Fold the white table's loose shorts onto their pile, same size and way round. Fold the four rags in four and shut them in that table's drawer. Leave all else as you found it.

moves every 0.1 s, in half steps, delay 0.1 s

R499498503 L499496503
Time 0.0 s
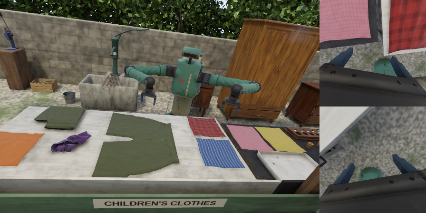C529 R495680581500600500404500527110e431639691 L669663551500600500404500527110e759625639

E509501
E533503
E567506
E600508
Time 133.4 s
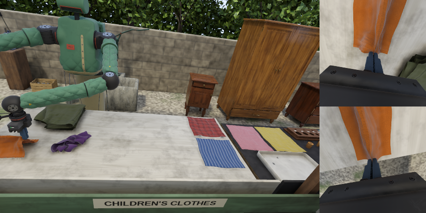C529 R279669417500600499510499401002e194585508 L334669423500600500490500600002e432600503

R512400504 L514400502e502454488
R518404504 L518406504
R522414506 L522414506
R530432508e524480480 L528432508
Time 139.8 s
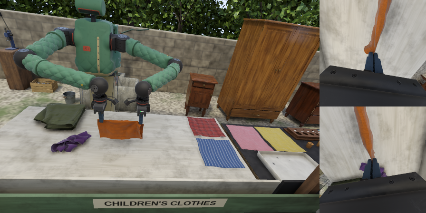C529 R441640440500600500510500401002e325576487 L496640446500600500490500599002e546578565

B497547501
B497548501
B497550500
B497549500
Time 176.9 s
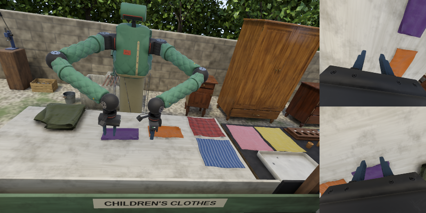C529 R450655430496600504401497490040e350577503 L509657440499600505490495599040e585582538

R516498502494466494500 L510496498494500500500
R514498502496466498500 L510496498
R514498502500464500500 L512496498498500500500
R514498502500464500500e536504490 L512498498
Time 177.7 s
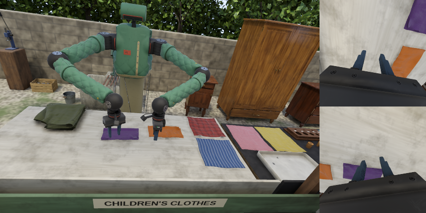C529 R457655430500600500422500438040e354578502 L515657438499600500490500599040e589582541

R514500502500464500500 L508498500
R516500502500464500500e538508492 L510498500
R514500502500466500500e534506494 L510498500
R514500502500466500500e534506494 L508498500
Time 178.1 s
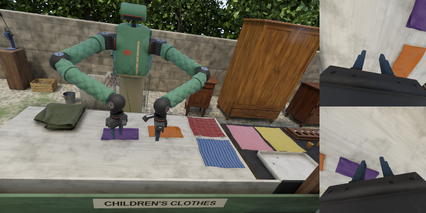C529 R461656430500600500441500419040e357578501 L518658437499600500490500599040e589582542

R514502504500464500500e534512494 L508498500e484502488
R514502504498464500500 L508498500
R514502502500466500500 L508496500
R516504502500466500500 L508500500
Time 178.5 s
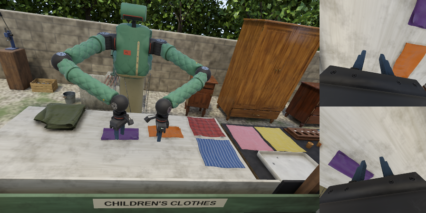C529 R464656430500600500462500408040e359578501 L520658437499600500490500599040e590581542

R516504504500464500500 L510500500
R514504504500464500500 L510500502
R514504504500466498500e534512496 L508502502
R514504504500468498500e534510496 L508502502
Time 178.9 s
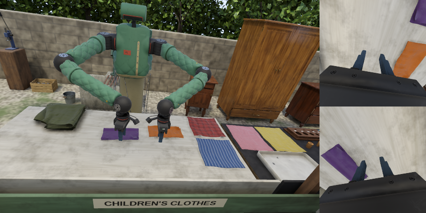C529 R468658431500600500491500400040e364579500 L522659436499600500490500599040e591581543

R510504502498472500500 L506500502
R508504502498480500500 L504500504
R504500502500490500500
hold
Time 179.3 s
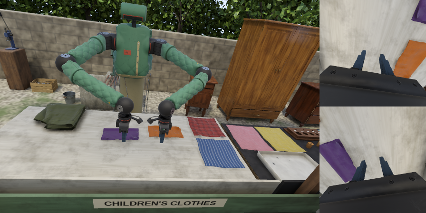C529 R471660431500600500510500400040e366579500 L524660437499600500490500599040e592582543

L498496502
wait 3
R496496502
R494496502 L496496502
hold
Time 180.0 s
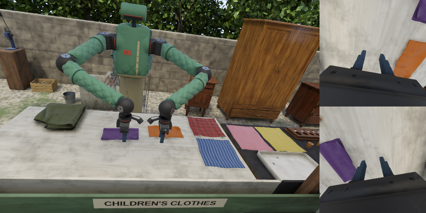C529 R471660431500600500510500401040e366579500 L524660437499600500490500599040e591582543

hold
hold
B500501500
B500505500
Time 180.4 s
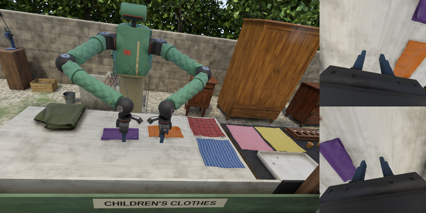C529 R470660431500600500510500401040e366579500 L524660437499600500490500599040e592582543

B499511500
B498516500
B498521500
B498527500
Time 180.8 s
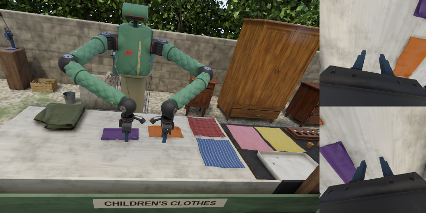C529 R475660432500600500510500401040e370579501 L529660438500600500490500599040e596582544

B498532499
B497536499
B497540500
B497544500
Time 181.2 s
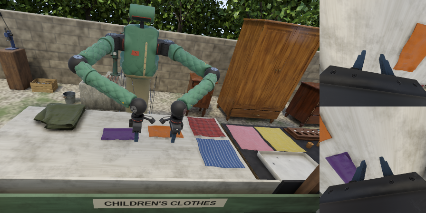C529 R492660435500600500510500400040e387579504 L545660441500600500490500600040e613582547

B496548500
B496550500
B496553500
B496556500
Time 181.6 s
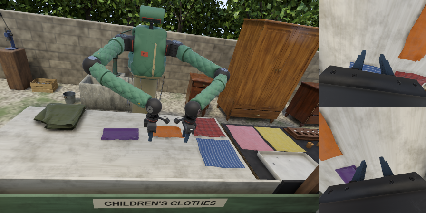C529 R513660439500600500510500400040e409579508 L566660445500600500490500600040e635581551

B496556500
B495558500
B495559499
B496559499
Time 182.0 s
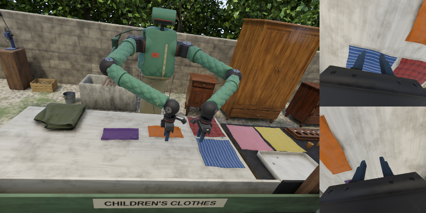C529 R537660443500600500510500400040e433579513 L591660449499600500490500600040e659582555

B496558500
B495558500
B495555500
B496552500
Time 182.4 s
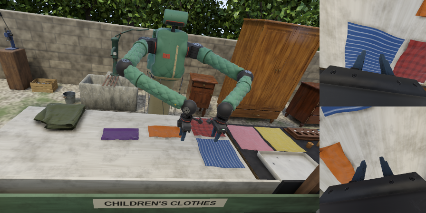C529 R559660447500600500509500400040e452579517 L613660453499600500490500600040e678582558

B496551500
B497546499
B497544500
B497540500
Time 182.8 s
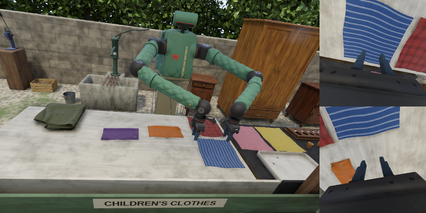C529 R580660451500600500509500400040e473579521 L633660457499600500491500600040e699582562

B497536500
B498531499
B498525499
B498520500
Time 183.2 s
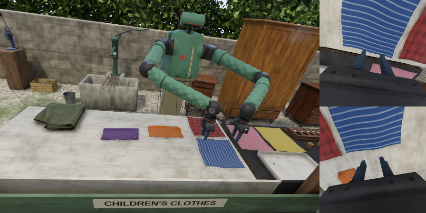C529 R596660454500600500509500400040e491579524 L649660459499600500491500600040e717581565

B499515500
B499510500
hold
hold
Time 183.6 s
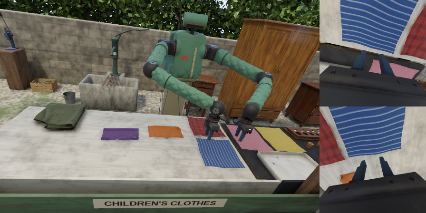C529 R600660455500600500509500400040e495579525 L653660460499600500491500600040e722582566

hold
hold
hold
hold
